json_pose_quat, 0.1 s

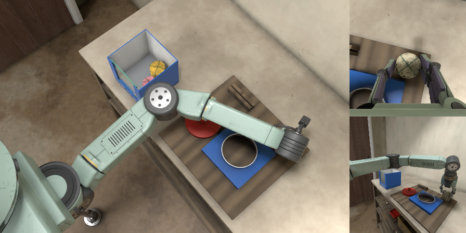R 867 -263 871, 43 10 -90, 24 -97 0, 58. Base. Camera 377 -316 1972, 21 30 -93, 77 -63 -3
{"arm": {"position": [0.867, -0.263, 0.871], "rotation": [0.026, -0.967, -0.120, -0.225], "gripper": 0.058}, "base": [0.000, 0.000, 0.000]}

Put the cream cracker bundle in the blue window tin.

{"arm": {"position": [0.867, -0.263, 0.872], "gripper": 0.050}}
